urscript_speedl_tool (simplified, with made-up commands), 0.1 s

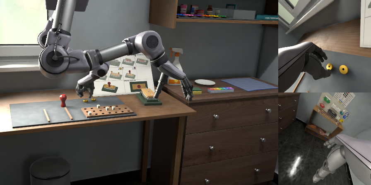R 140 341 1108, 0 100 0, 99 0 15, 96, tips 15 -12 123, 26 105 124, 5 106 125, -16 106 122, -40 102 103. L -276 561 1740, -1 100 1, 96 1 -28, 35, tips 15 -22 124, 23 -72 125, 5 -72 125, -11 -40 66, -27 -37 60. Base. Camera 1413, 2 29 96, 100 -6 0

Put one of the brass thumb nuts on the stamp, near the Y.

right: speedl(in_tool([0.000, 0.000, 0.000, 0.00, 0.00, 0.00]), a=5)
right: rq_move(0)
right: set_thumb([0.000, 0.000, 0.000])
right: set_index([0.000, 0.000, 0.000])
right: set_middle([0.000, 0.000, 0.000])
right: set_ring([0.000, 0.000, 0.000])
right: set_little([0.000, 0.000, 0.000])
left: speedl(in_tool([0.001, -0.004, 0.079, -0.04, 0.00, 0.03]), a=5)
left: rq_move(161)
left: set_thumb([0.000, 0.000, 0.000])
left: set_index([0.000, 0.000, 0.000])
left: set_middle([0.000, 0.000, 0.000])
left: set_ring([0.000, 0.000, 0.000])
left: set_little([0.000, 0.000, 0.000])
set_base([0.000, 0.000, 0.00])
